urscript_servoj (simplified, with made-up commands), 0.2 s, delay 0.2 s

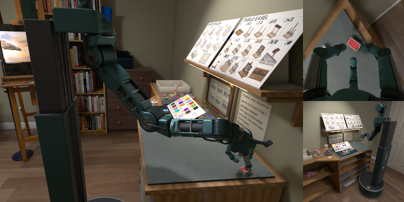R joints 36 43 60 56 -66 118, 655 -254 893, 41 14 -90, -85 -30 -44, 40, tips 0 -30 152, 24 14 152, -23 14 153. Torso joints 635. Base. Camera 186 -849 1361, 13 94 -32, 99 -13 3
servoj([0.6330, 0.7503, 1.0519, 0.9712, -1.1528, 2.0632])
rq_move(187)
set_thumb([0.000, -0.030, 0.152])
set_index([0.024, 0.014, 0.152])
set_middle([-0.023, 0.014, 0.153])
set_torso([0.635])
set_base([0.000, 0.000, 0.0000])

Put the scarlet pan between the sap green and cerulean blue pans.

servoj([0.5988, 0.7967, 0.8577, 1.0174, -1.0371, 1.9513])
rq_move(182)
set_index([0.026, 0.015, 0.152])
set_middle([-0.025, 0.014, 0.153])
set_base([0.000, 0.000, 0.0001])
